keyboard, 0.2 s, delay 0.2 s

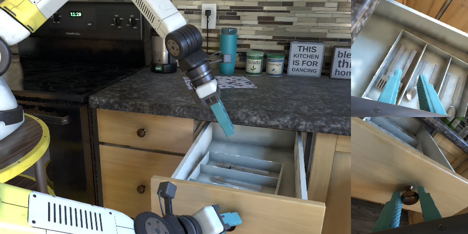R 110 442 598, 60 37 71, 68 -71 -20, 31. L 147 338 873, 48 87 -12, -14 -6 -99, 30. Camera 484, 0 33 94, 100 -1 0

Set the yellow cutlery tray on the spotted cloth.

R> x31 L> d5 f3 s6 i1 e2
